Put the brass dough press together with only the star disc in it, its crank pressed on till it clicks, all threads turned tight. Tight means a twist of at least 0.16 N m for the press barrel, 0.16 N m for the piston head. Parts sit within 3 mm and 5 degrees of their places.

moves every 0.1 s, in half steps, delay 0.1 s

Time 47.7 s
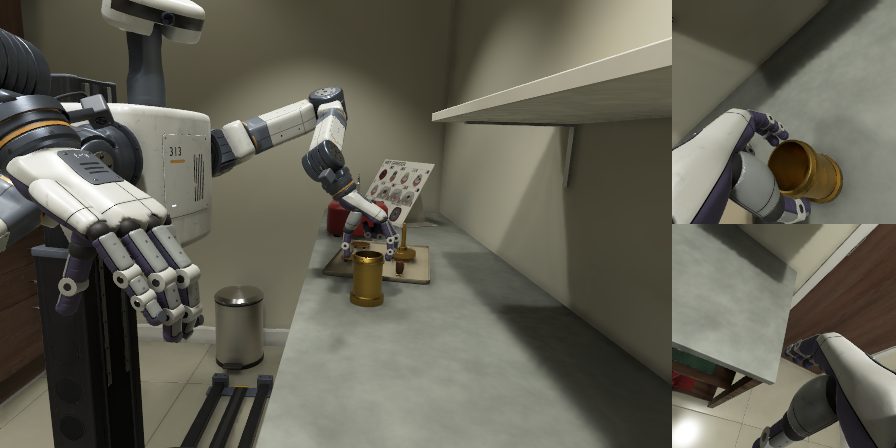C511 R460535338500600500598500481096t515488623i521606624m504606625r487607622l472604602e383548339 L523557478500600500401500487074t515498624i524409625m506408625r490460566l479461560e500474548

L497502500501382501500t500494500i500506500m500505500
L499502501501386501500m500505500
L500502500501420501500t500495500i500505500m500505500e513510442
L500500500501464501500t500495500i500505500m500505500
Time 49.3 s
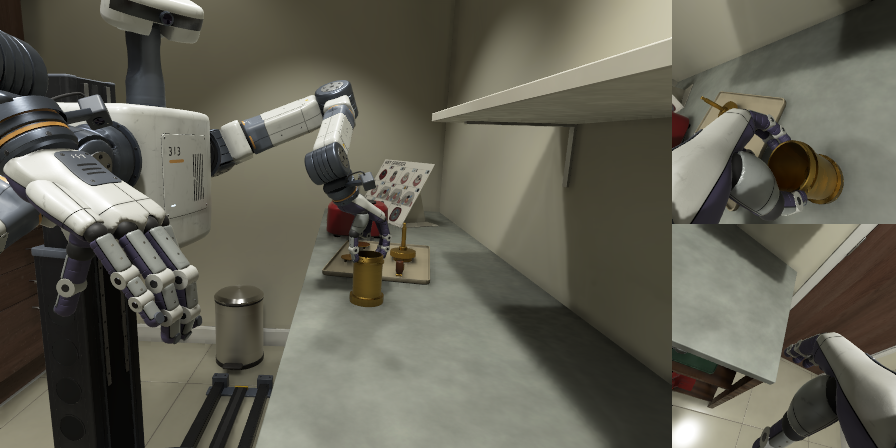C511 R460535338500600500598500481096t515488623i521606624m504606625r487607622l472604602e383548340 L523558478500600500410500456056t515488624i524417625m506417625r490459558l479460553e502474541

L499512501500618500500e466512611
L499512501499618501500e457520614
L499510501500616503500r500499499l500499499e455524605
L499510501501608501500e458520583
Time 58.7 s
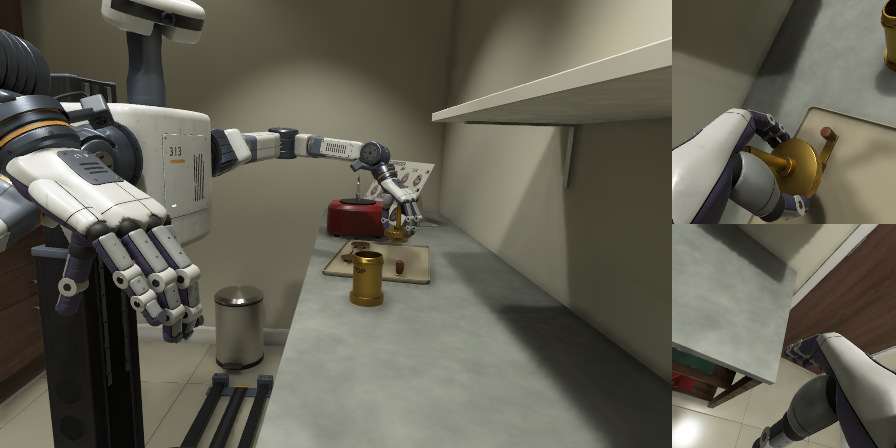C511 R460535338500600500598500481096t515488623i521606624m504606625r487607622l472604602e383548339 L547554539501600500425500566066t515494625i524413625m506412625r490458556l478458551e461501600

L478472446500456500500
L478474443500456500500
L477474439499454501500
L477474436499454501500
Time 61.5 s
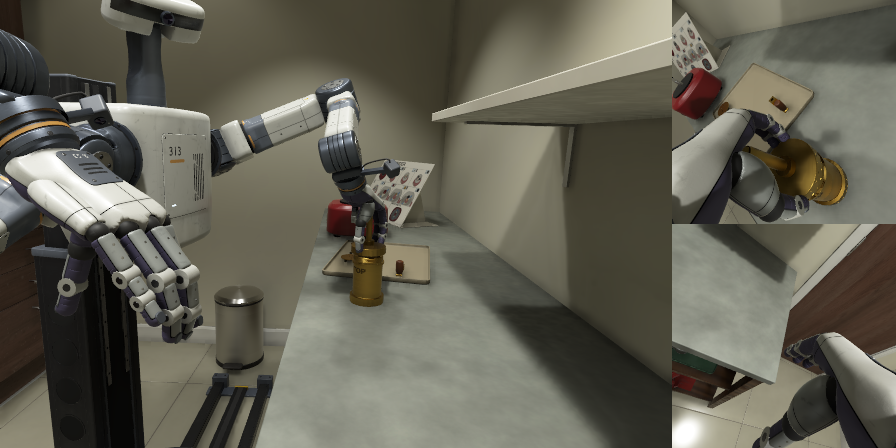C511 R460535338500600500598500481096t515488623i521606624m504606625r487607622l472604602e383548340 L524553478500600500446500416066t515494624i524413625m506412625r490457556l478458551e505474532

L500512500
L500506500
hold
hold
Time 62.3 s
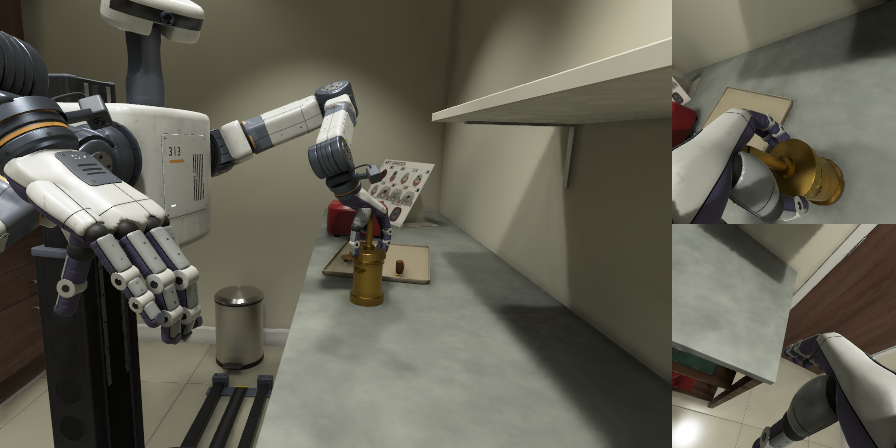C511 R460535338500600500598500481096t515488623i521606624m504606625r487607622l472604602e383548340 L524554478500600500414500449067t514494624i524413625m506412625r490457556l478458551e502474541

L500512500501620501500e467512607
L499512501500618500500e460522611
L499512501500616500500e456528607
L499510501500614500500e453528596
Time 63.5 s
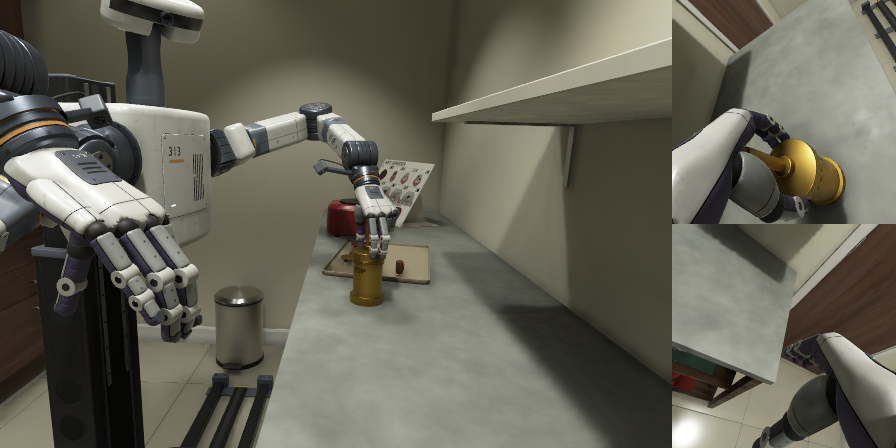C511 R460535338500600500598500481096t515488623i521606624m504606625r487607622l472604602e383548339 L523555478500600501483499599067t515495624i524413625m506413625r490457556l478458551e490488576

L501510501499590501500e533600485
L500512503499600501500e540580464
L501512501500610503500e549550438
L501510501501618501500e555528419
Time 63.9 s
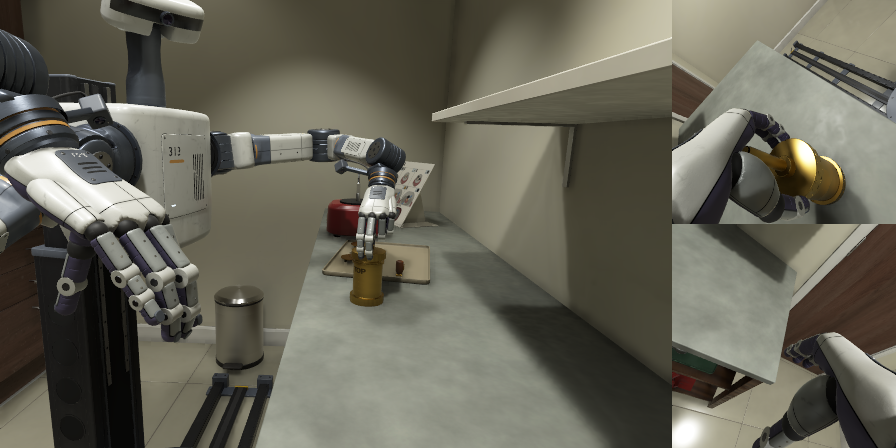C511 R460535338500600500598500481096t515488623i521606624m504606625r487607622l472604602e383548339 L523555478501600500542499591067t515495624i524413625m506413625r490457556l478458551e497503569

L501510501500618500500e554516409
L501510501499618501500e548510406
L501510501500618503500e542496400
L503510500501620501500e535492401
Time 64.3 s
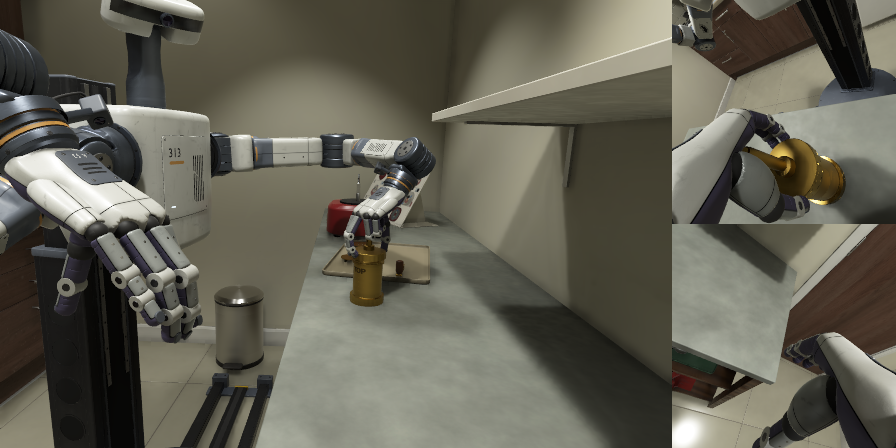C511 R460534338500600500598500481096t515488623i521606624m504606625r487607622l472604602e383548339 L523555478500600499595500533067t515495624i524413625m506413625r490457556l478458551e506504552

L503510500503618500500e527482407
L501510499501620501500e518456410
L503510500501620501500e508430417
L503508500501594501500t500484499i500508500m500507499e501442441
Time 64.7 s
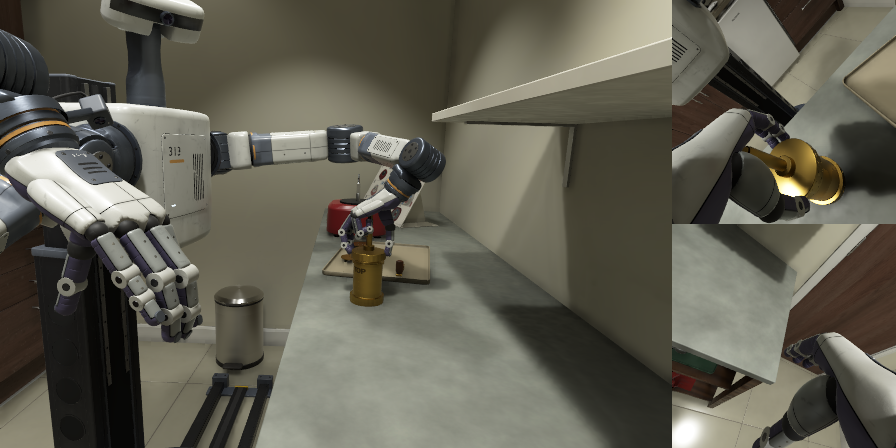C511 R460535338500600500598500481096t515488623i521606624m504606625r487607622l472604602e383548340 L523555478500600499589499454067t515495624i524413625m506413625r490457556l478458551e510495535

L501502499501552501500t500501500i500501500m500501500e498464469
L501498499t500502500i500498500m500498500e497478486
L501496499t500504500i499496500m500496500e497482491
L501496499500476500500t500509500i500490500m500490500r500501502l500501501e497488503
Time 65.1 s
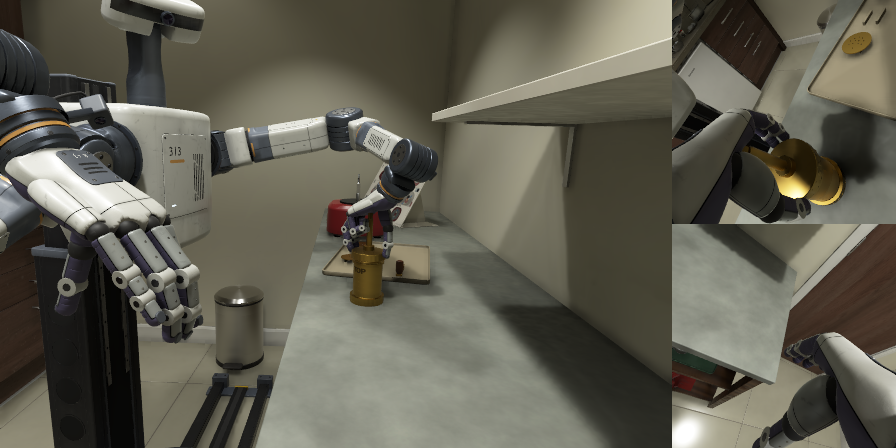C511 R461535338500600500598500481096t515488623i521606624m504606625r487607622l472604602e383548340 L524554478500600500576500435072t516498624i524410625m506410625r490457556l478458551e510489530

L499498499501432499500i500491500m500490500r500504504l501502505
L500500500500398500500t499504500i500495500m501495500r500501505l500501503e494506551
L500502503500386500500r500501503l501502503
L500500503500384500500i500501500r500499504l501502503
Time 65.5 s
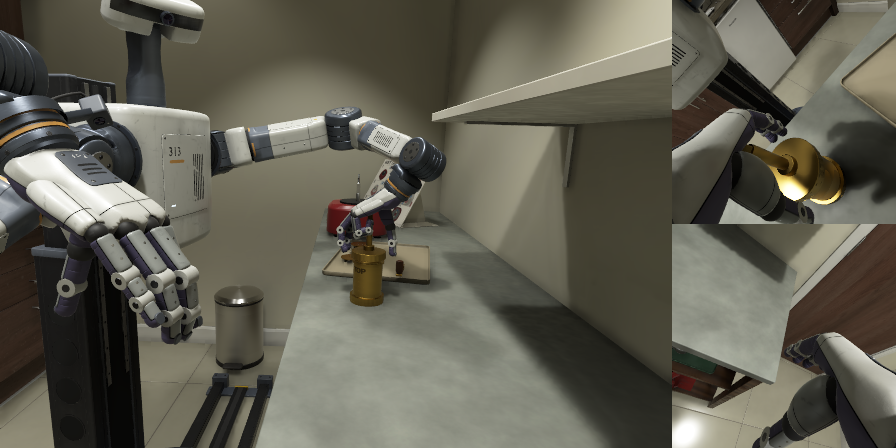C511 R461535338500600500598500481096t515488623i521606624m504606625r487607622l472604602e383548339 L524554478500600501599500489088t515505624i524402625m506402625r490459560l478460555e508490539

L499498501500384500500t500499500m500501500
L500498500497384500500r500499503l500500502e466498597
L500498500497382500500r500500502l500500501
L499500501499382499500l500500501e449480594
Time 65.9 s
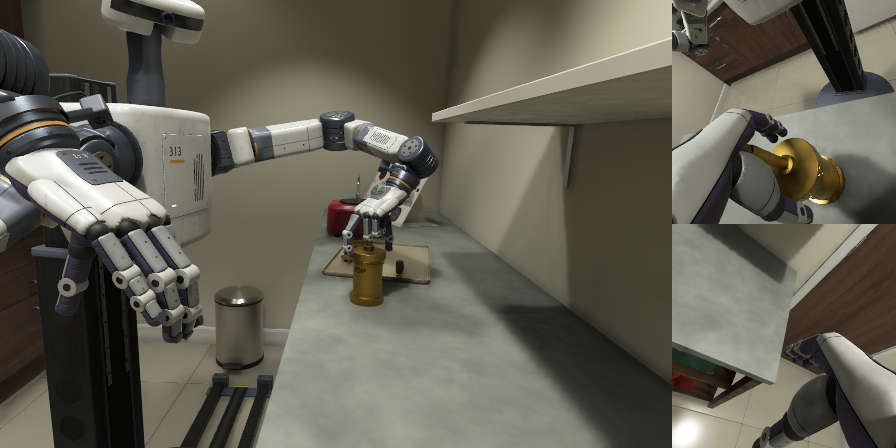C511 R460535338500600500598500481096t515488623i521606624m504606625r487607622l472604602e383548340 L524554478500600501577499564086t515504624i524403625m506402625r490459564l479461558e502490557

L499500501499384499500r500501501l500500501
L500500500499388499500r500501501e445458564
L499500499499396499500l500499501
L499498499499406499500r500500501e456424518
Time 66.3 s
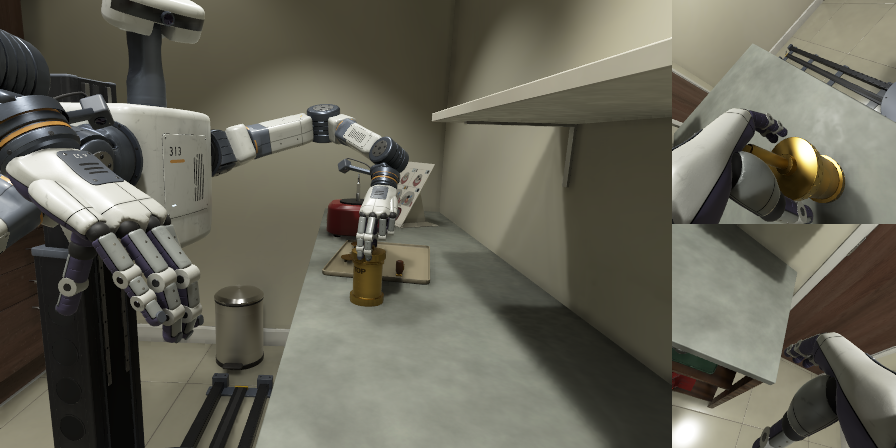C511 R460535338500600500598500481096t515488623i521606624m504606625r487607622l472604602e383548339 L524555479500600501510499600086t515504624i524403625m506402625r490460565l478461559e492482570

L497498497497426500500
L499498499499444499500
L499500499500454500500
L500500500500456500500e481430460
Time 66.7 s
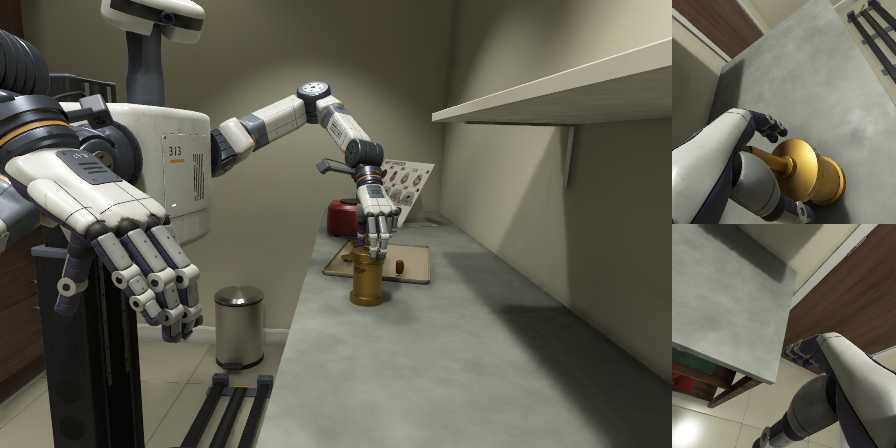C511 R460535338500600500598500481096t515488623i521606624m504606625r487607622l472604602e383548340 L524554478500600500466500594086t515504624i524403625m506402625r490459566l478461560e487467567

L499500501500456500500e488458473
L499500501501454501500e495480486
L500500500501452501500e503504500
L501500499500450500500e511526511
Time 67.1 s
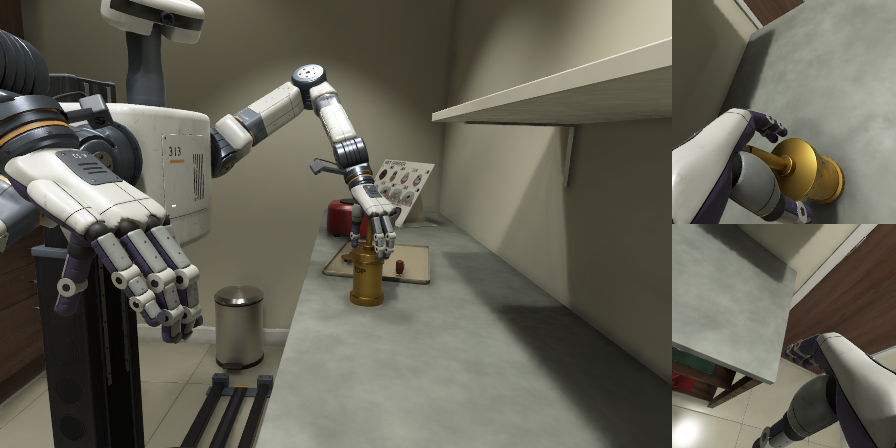C511 R460535338500600500598500481096t515488623i521606624m504606625r487607622l472604602e383548339 L523554478499600501436499577086t515504624i524403625m506402625r490459566l478461560e485462563

L501500499499448499500e518542519
L503500500499444499500e525548512
L501502501500422500500e540558495
L501500501500398500500e550540457
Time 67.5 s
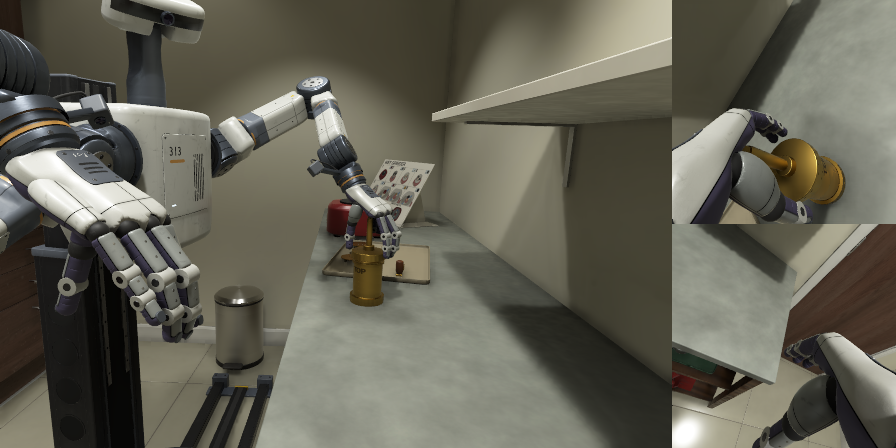C511 R460535338500600500598500481096t515488623i521606624m504606625r487607622l472604602e383548340 L523554479500600500412500547086t515504624i524403625m506402625r490459566l478461560e490471565

L500500497500386500500
L500500497501382499500e547482387
L500500497503384500500
L499500499501382501500t500494500i500505500m500505500e533490387
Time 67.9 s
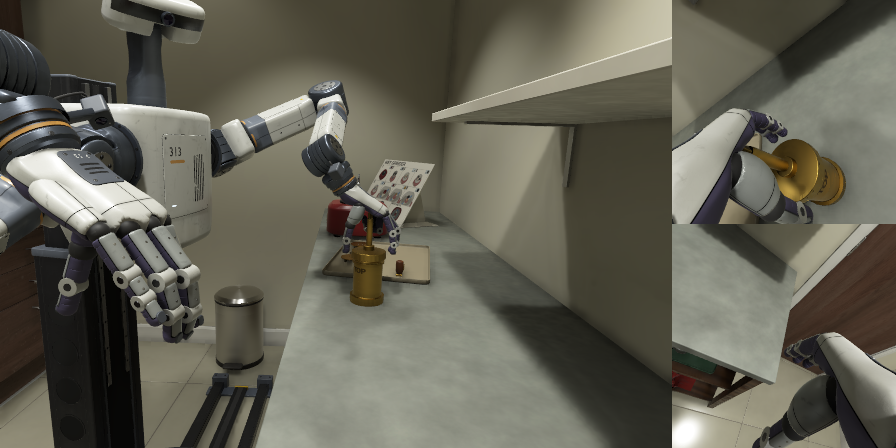C511 R460535338500600500598500481096t515488623i521606624m504606625r487607622l472604602e383548339 L524554478500600500408500461086t515504624i524403625m506403625r490459566l478461560e499471547

L499502499501384501500
L499502501501394501500t500495500i500505500m500505500
L497504500501432501500t500495500i500505500m500505500
L500504500t500495500i500505500m500505500
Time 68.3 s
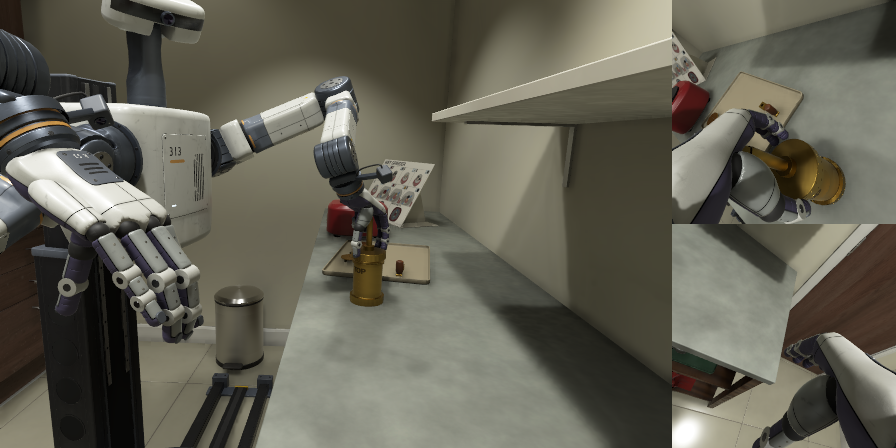C511 R461535338500600500598500481096t515488623i521606624m504606625r487607622l472604602e383548340 L524554478500600500445500417073t515497624i524409625m506409625r490459566l478461560e504473532

L500504500500496500500t500495500i500505500m500505500
Lt500498500i500501500m500501500
L500502500t501486500i499505500m500505499r500500498l501500499
Lt501475498i499511500m500511498r500500497l501500497
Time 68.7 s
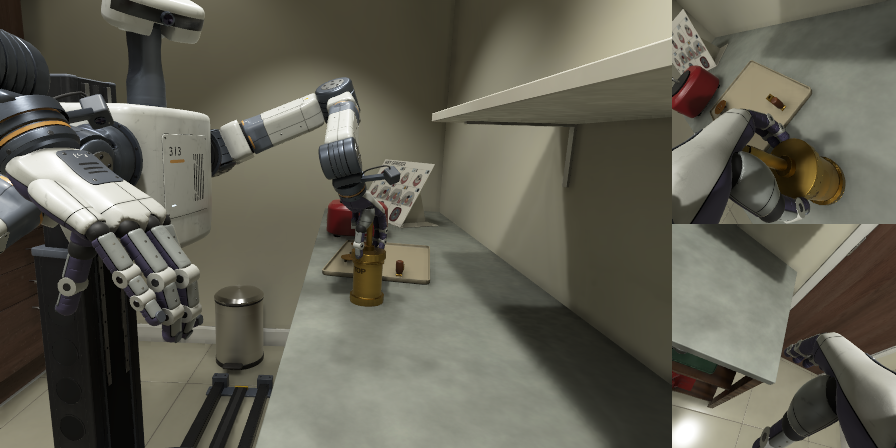C511 R460535338500600500598500481096t515488623i521606624m504606625r487607622l472604602e383548340 L523555478500600500446500416069t515495624i524411625m506411625r490459566l479461559e504473531

Lt502469497i499515500m500514498
L500504500r500500497l501500497
L501510501t502469496i499516499m500516498r500500497
L501514501500528500500l500500498e497496508
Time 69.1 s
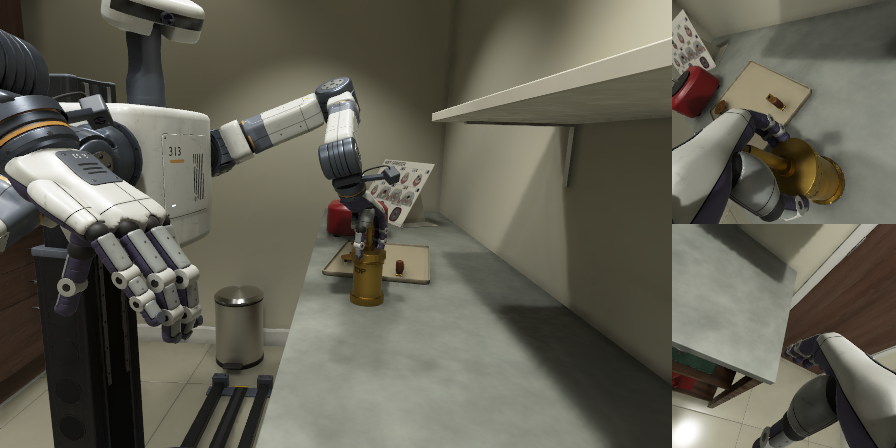C511 R460535338500600500598500481096t515488623i521606624m504606625r487607622l472604602e383548340 L523555478500600500446500416067t515494624i524412625m506412625r490460562l479461556e504473531

L501512501500570500500r500500497l500500498e488490539
L501512501501604501500e482492568
L501512501501616501500r500499497l500499498e478500592
L500512500501618501500e472508603
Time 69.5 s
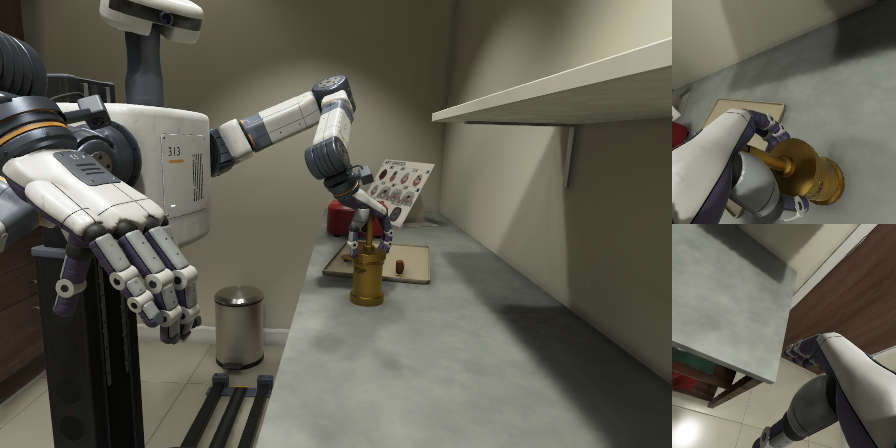C511 R460535338500600500598500481096t515488623i521606624m504606625r487607622l472604602e383548340 L524555478500600500408500460067t514495624i524413625m506413625r490459559l479460553e501471543

L500512500500620500500e465520613
L500512500500618500500i498515499m500514498r499499498l500499498e459528613
L499512501500616500500e456528601
L499512501500604500500e461520574
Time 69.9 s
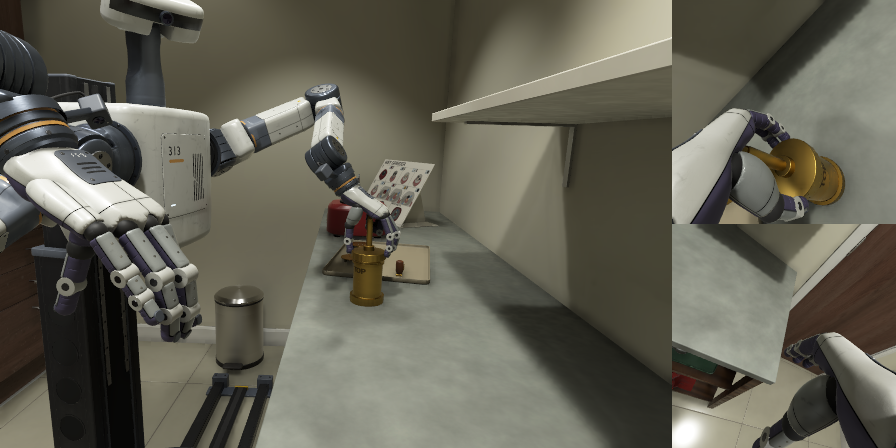C511 R460535338500600500598500481096t515488623i521606624m504606625r487607622l472604602e383548340 L523555478500600500408500539067t514494624i524413625m506413625r490458556l478459551e493475564

L500512500500586500500e471500542
L500512500500574503500e480492522
L501512501500566503500
L501512501499564501500e498528521
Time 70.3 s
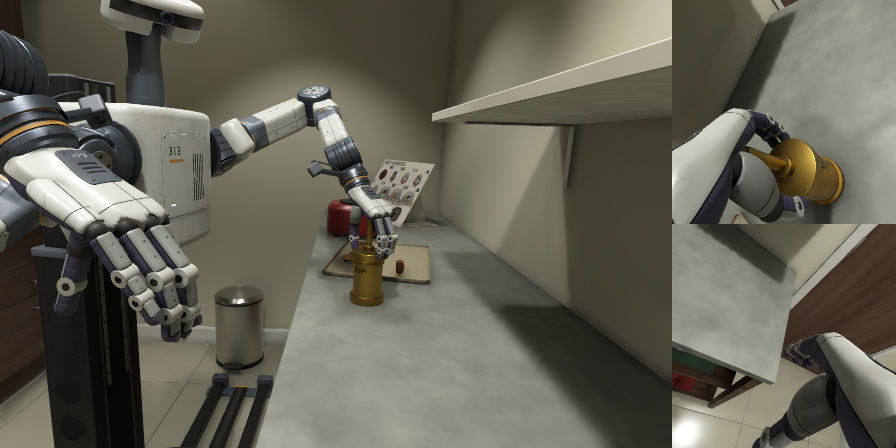C511 R460535338500600500598500481096t515488623i521606624m504606625r487607622l472604602e383548340 L523555478500600501441499581067t514495624i524413625m506413625r490458556l478459551e488474570

L501512501500562500500e508562528
L501512501500562500500e514586528
L500512500499566501500e518594519
L500512500499578501500e524602507
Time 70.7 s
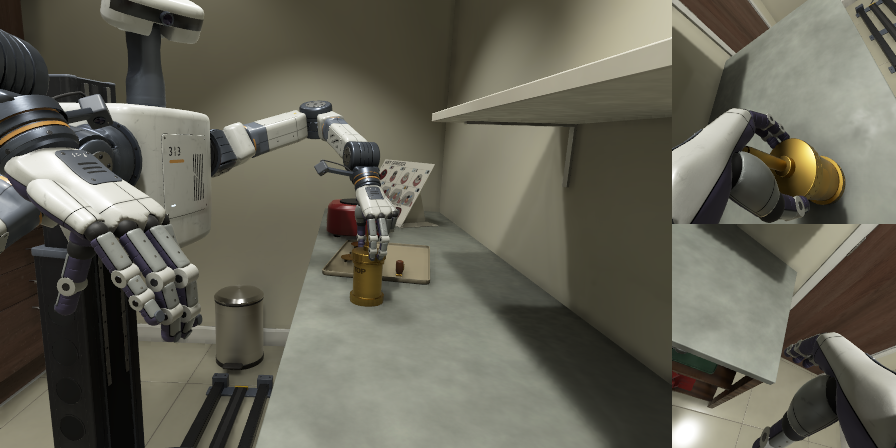C511 R460535338500600500598500481096t515488623i521606624m504606625r487607622l472604602e383548339 L523555478500600501480500598067t515495624i524413625m506413625r490458556l478459551e490487575

L501512501500590500500e533600488
L501512501501604501500
L501512501501612501500
L500512500500618503500
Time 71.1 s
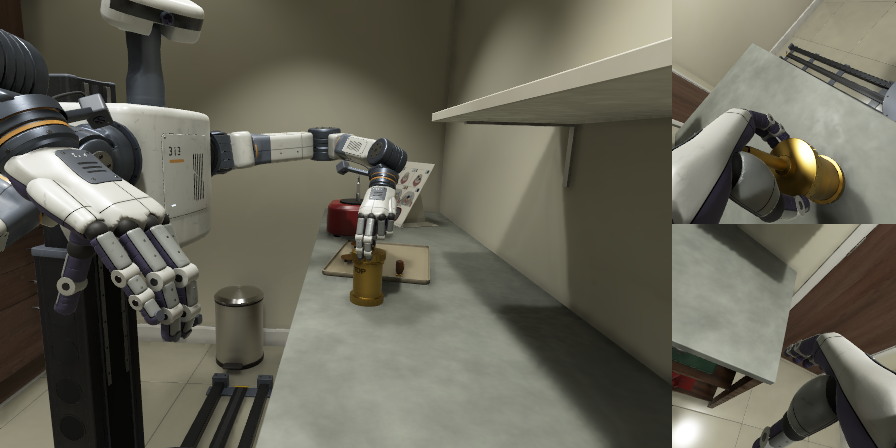C511 R460535338500600500598500481096t515488623i521606624m504606625r487607622l472604602e383548340 L523555478501600501545499589067t516494624i524413625m506413625r490458556l478459551e498502569

L500512500500620503500e554520406
L501512501501620501500e548504400
L500512500501620501500e541492399
L500512500501618501500e532490404
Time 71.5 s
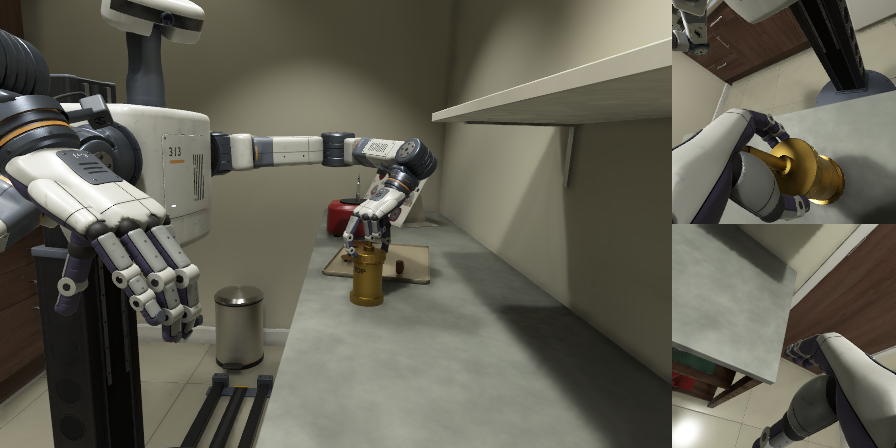C511 R460535338500600500598500481096t515488623i521606624m504606625r487607622l472604602e383548339 L523555478501600500596499529067t516495624i524413625m506413625r490458556l478459551e507503550

L501512501501618501500e524486413
L500512500501618501500e515458415
L501510499501618501500t501471497i498514500m501513499r500499500l500499500e505430419
L503506500501588501500t500487500i499506500m500506500e499440445
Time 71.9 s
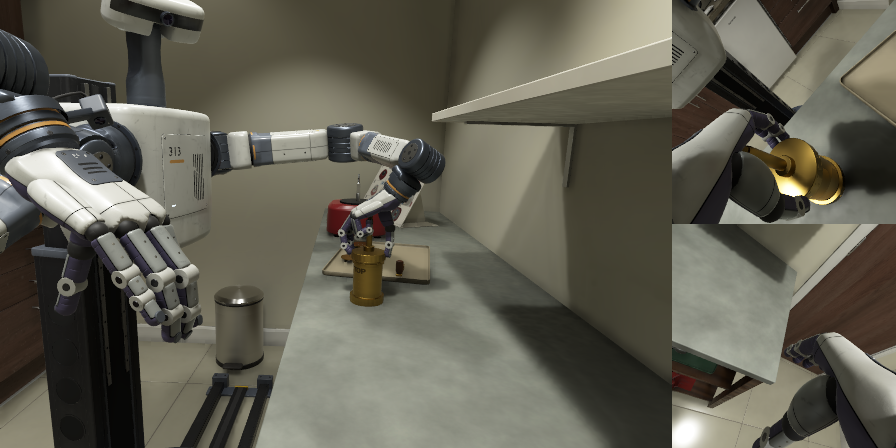C511 R460535338500600500598500481096t515488623i521606624m504606625r487607622l472604602e383548340 L523555478500600500587499451067t516494624i524413625m506413625r490458556l478459551e510494534

L501500501501544501500t500501500i500499500m500499500r500501500l500501500
L501498501t499503500i500498500m500498500r500501500l500501500
L501496499500500500500t499504500i500496500m500496500
L500496497500468500500t499509500i500490500m500490500r500500503l501501502
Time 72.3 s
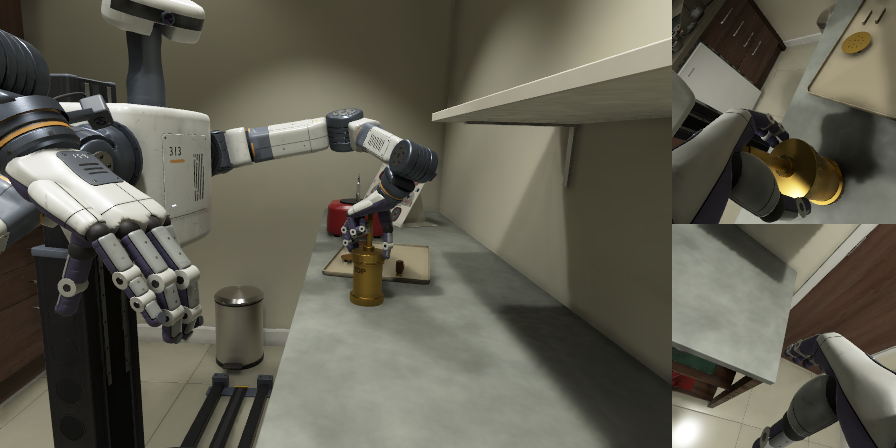C511 R461535338500600500598500481096t515488623i521606624m504606625r487607622l472604602e383548340 L524555478500600500576500436073t516498624i524410625m506410625r490459556l478459551e510491531

L499498499500424500500i500492500r500501504l501501505e497504531
L500502503500394500500t500504500i500496500m500495500r500499505
L501500504500386500500m501500500r500501505e486504572
L501500501500384500500t500499500r500501504l500500502
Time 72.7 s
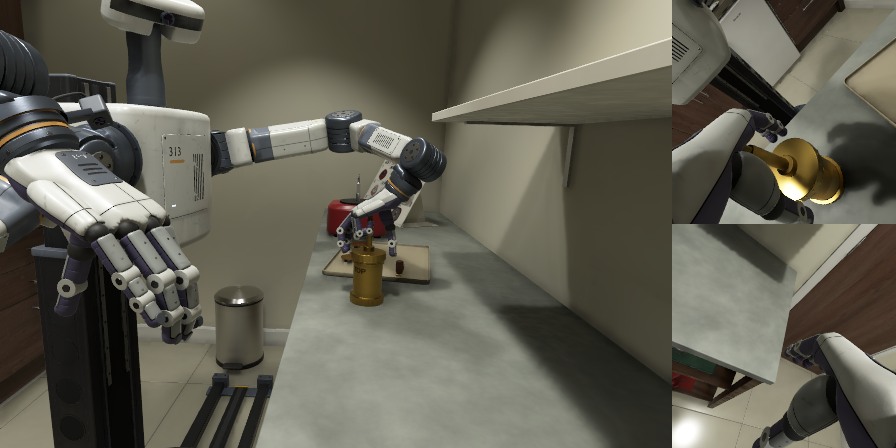C511 R461535338500600500598500481096t515488623i521606624m504606625r487607622l472604602e383548340 L523555478500600500600500492088t515505624i524402625m506402625r490459562l478460556e508492540

L500498500500382500500r500501503e472494589
L499500499499382499500r500500502l500500502
L499500501499384499500r500500502e455484597
L499500501497384500500
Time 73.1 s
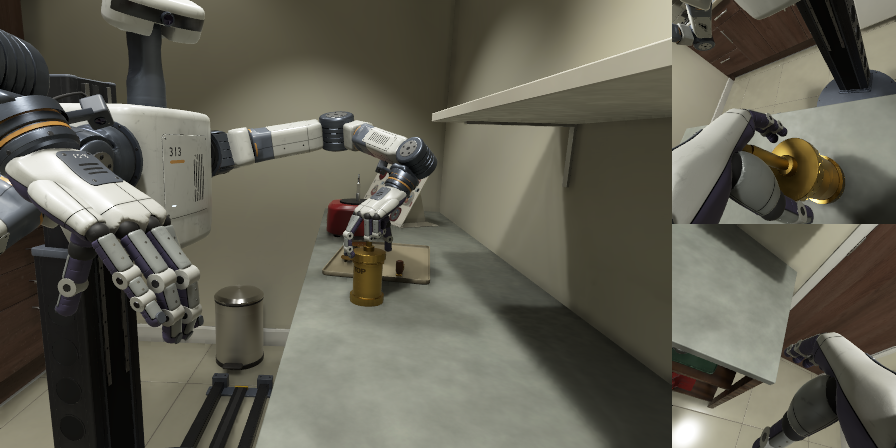C511 R460535338500600500598500481096t515488623i521606624m504606625r487607622l472604602e383548339 L523555478500600501575499567087t515504624i524402625m507402625r490460565l478460558e502491558

L501498501497382500500l501500501e444468583
L500500500499388499500
L499498499499396499500e450438540
L496498499499410499500l500501501
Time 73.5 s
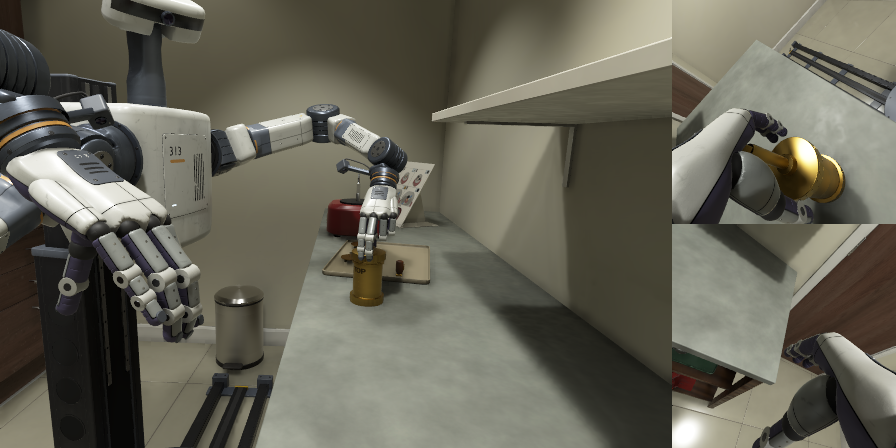C511 R460535338500600500598500481096t515488623i521606624m504606625r487607622l472604602e383548340 L524555478500600501506499600087t515504624i524402625m507402625r490460566l479460559e492482571

L499498499499430499500
L499500499500446500500e478424474
L500500500500454500500
L501500501500456500500e482430459
